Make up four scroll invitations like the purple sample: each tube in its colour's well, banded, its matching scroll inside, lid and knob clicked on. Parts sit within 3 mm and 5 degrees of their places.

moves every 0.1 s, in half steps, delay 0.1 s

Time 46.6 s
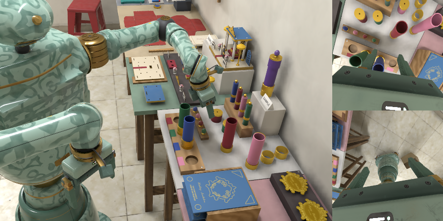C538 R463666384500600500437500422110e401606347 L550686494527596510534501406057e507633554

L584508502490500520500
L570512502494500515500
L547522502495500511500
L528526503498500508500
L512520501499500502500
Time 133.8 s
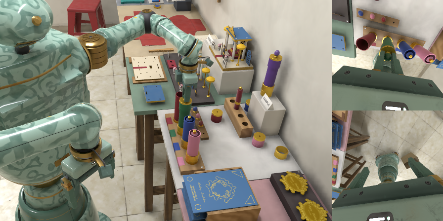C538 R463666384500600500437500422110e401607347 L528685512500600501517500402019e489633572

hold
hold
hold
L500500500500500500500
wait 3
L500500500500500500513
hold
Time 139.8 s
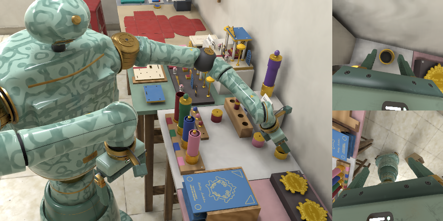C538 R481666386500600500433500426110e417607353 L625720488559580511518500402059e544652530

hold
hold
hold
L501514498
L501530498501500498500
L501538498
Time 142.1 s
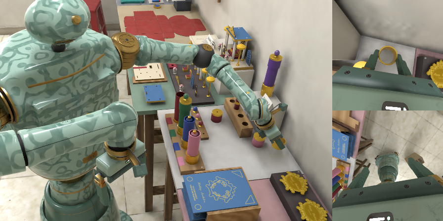C538 R481666386499600501433500426110e417607353 L619717491557581510517499402048e542649537

L418440553499500512500
L417440555499500512500
L418440553499500512500
L417440555499498510500
L418440553499498510500
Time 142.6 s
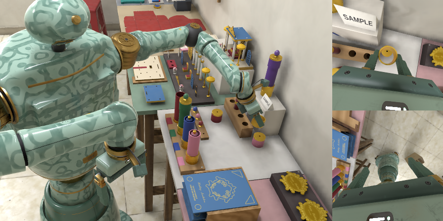C538 R481666386499600501433500426110e417607353 L598701504550586508517500401048e532638559

L417440555499500512500
L417440555499500512500
L418442553499500512500e429480556
L427452547499500510500
L440466538500500508500
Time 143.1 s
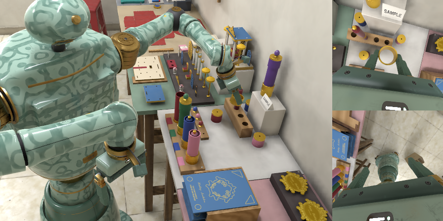C538 R481666386499600501433500426110e417607353 L577685518543590507517500401048e515630575

L455492527500498508500
L470514521
L484518512499500504500
L493508504
hold
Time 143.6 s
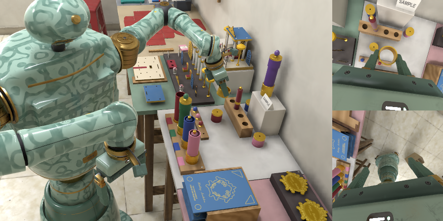C538 R481666386499600501433500426110e417607353 L566684524538592507518500402048e505628580

hold
hold
B494497500
B483490500
B472483500
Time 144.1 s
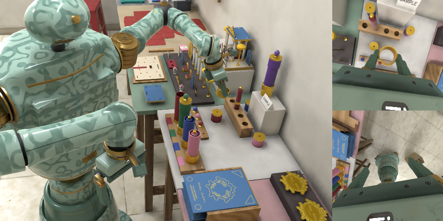C538 R480666387499600501433500426110e416606353 L565684525537593507517500402048e504628581

B463477500
B457474500
B454473500
B455473500
B460476500
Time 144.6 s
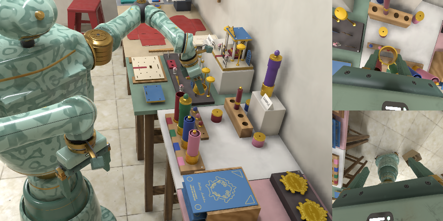C538 R455666391499600500433500426110e394606358 L540684530537593506517500402048e482628585

B469481500
B479487499
hold
hold
hold
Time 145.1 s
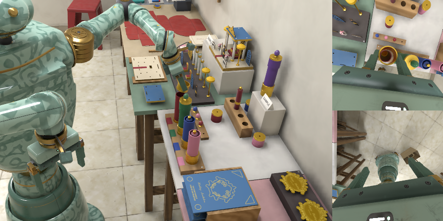C538 R442665394500600500433500426110e378607361 L527684532538592506517500401048e466628588

hold
hold
hold
hold
L499506504
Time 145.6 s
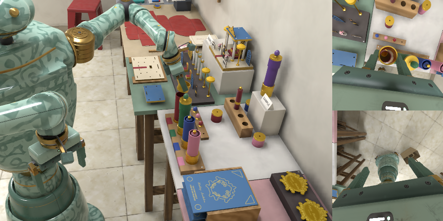C538 R442666394500600500432500426110e378606361 L527684532537593506517500401048e466628588

L494510507
L494512507
L497510503
L500506500
L500502500
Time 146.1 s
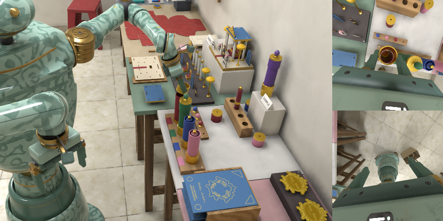C538 R442666394499600500432500426110e378606361 L527686533537593506517500401048e465628588

hold
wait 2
L501508498
L499516496
L493514496
L486506496501500496500
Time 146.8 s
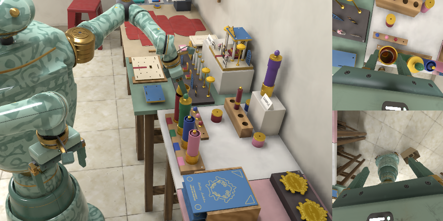C538 R442666394499600500432500426110e378606361 L527688532537593506517500402048e466628588

L486504498504500486500
L492504500505500474500
L496506501507500467500
L498512499505500466500
L499528498502500478500e502510501
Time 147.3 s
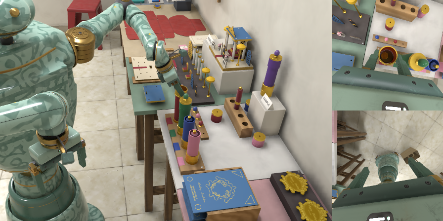C538 R442666394499600500432500426110e378606361 L525690532552585510517501402048e464627589

L499546498
L500566500
L499580502
L500584500
L498582499
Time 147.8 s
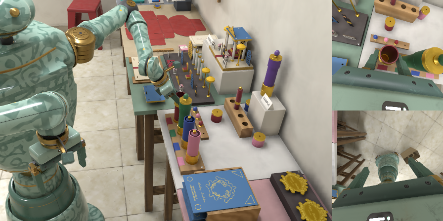C538 R442666394500600500433500426110e378606361 L525704532560579511518500402048e469630587

L498570499
L498554501
L499532504
L501514504
hold
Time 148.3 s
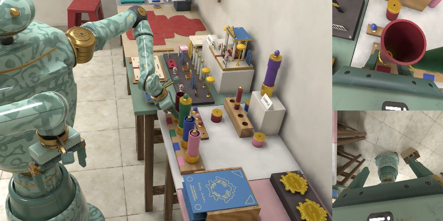C538 R442666394499600500433500426110e378606361 L525721532560580511518500402048e477633582

hold
L500500500
hold
L500500500501500498510
hold
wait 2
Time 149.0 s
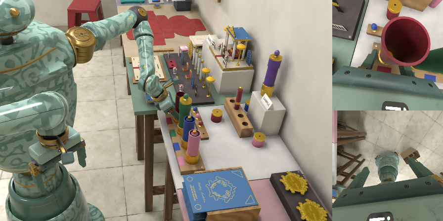C538 R442666394499600500432500426110e378606361 L525721532560579511518500402058e477633581

L498494501
L498472501499500502500e479494515
L498446499499500504500e465490524
L498416499500500508500e452482531
L498396501499500510500e446480531
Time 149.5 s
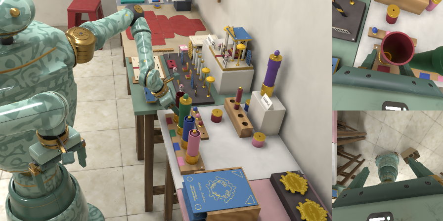C538 R442666394499600500432500426110e378606361 L524714532558580510517500402058e474632584

L498388501499500512500
L501392502499500512492
L517410505497500512500
L537434508497500510486
L567460514499500510500
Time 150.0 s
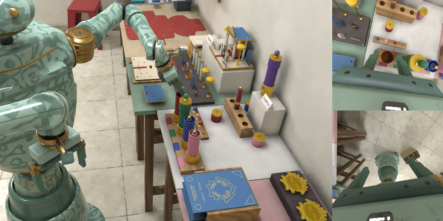C538 R442666394499600500432500426110e378606361 L526688533550586509517500401040e463627589

L590482520499500510489e540512482
L603494523497500512500e550520474
L609496525497500512496
L611494525499500510500
L611496525499498510500
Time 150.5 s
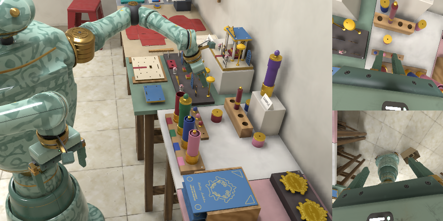C538 R442665394500600500433500426110e378606361 L551684539540591507517500401025e474630584

L613496526499498510500
L614496524499500510500
L603496523500500508500
L594498521500500508500
L568510516500498506500
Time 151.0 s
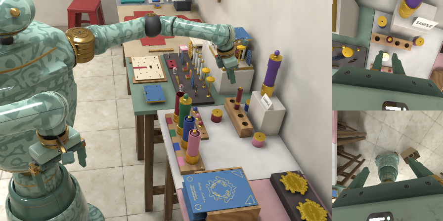C538 R442666394500600500433500426110e378606361 L579683545530595505517500401025e493635567

L545524510
L523522508502500501500
L509514506
L501506502
hold
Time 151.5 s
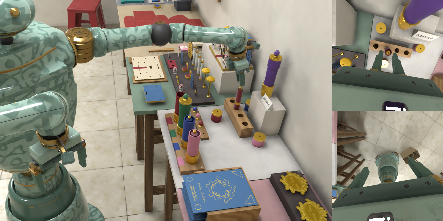C538 R442666394500600500433500426110e378606361 L588687547526596505517500401025e502637553

hold
hold
hold
L501512498501498498500
L503524497499498498500
L503528497
